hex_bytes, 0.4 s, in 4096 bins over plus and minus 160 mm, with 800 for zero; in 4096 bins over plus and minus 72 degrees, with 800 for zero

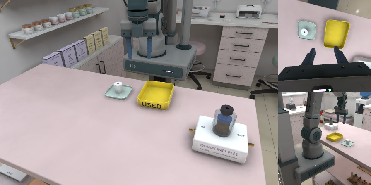R -8 260 648, 0 100 0, 100 0 -10, 56. Base. Camera 445, -2 54 84, 100 4 0

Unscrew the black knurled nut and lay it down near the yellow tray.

4BAB5C82580A7FD7747DA800800800
